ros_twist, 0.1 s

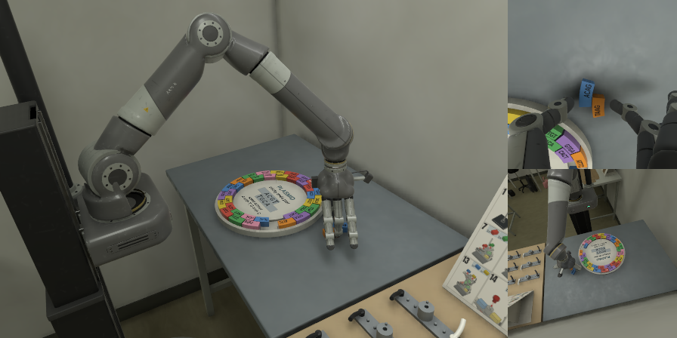R 605 -154 40, -1 -3 -100, -49 -87 3, 63, tips 0 -45 176, 30 124 157, 0 42 178, -30 125 157. Base. Camera 25 -889 720, 37 80 -47, 88 -46 -9

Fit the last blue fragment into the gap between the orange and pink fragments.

twist: {linear: {x: -0.002, y: -0.005, z: -0.022}, angular: {x: 0.00, y: 0.00, z: 0.00}}
gripper: {position: 0.054}
thumb: {thumb_x: 0.000, thumb_y: 0.010, thumb_z: 0.000}
index: {index_x: 0.000, index_y: 0.000, index_z: 0.000}
middle: {middle_x: 0.000, middle_y: 0.000, middle_z: 0.000}
ring: {ring_x: 0.000, ring_y: 0.000, ring_z: 0.000}
cmd_vel: {linear: {x: 0.000, y: 0.000}, angular: {z: 0.00}}
